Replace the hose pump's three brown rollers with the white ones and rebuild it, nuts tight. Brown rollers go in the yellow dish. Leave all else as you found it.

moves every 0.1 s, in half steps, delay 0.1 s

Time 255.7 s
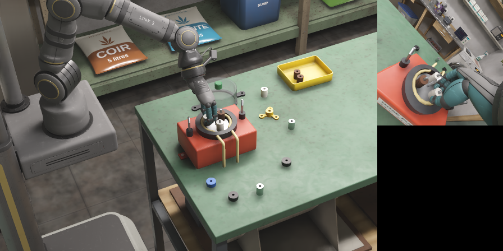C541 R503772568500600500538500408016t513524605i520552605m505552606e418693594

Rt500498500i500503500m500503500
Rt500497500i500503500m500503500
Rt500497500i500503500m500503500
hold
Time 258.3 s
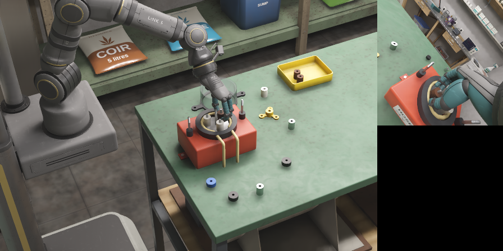C541 R512772573500600500553500415026t513520605i520558605m505558606e423695592

Ri500495500m500494500
Rt500505500i500495500m500495500
Ri500495500m500495500
Rt500499500i500495500m500500499
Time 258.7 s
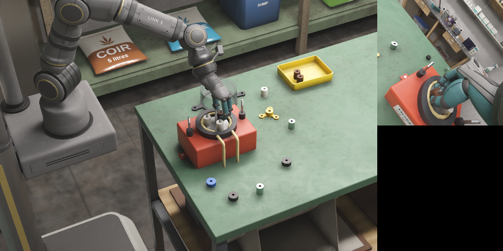C541 R512772573500600500553500415015t513525605i520553606m505552606e423695592

Rt500503499i500499499m500498499
Rt501507498i499498499m500497499
hold
Rt501507498m500496499
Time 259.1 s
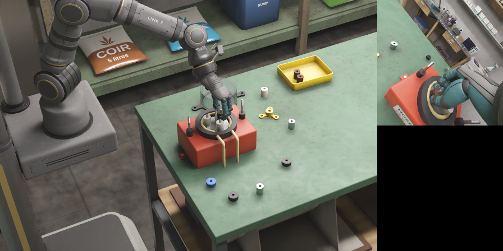C541 R512772573500600500553500415014t513526604i520552605m505552605e423695592

Ri500497499
hold
hold
R503480500
R503460500
